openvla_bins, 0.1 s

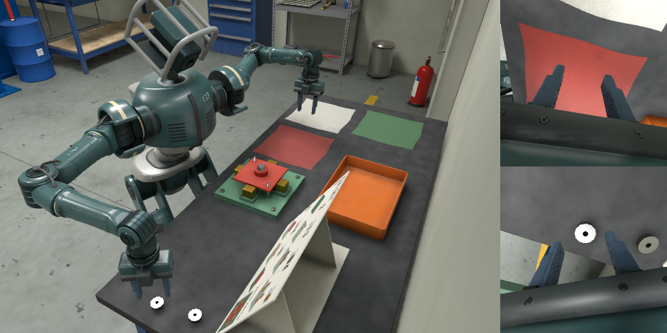R -230 299 891, 1 82 58, 100 -6 7, 56. L 230 -233 1530, -3 85 53, 87 28 -40, 50. Base. Camera 819, -1 -81 -58

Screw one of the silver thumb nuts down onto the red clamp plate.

129 130 129 128 129 129 129 128 128 128 128 128 128 116 128 128 128
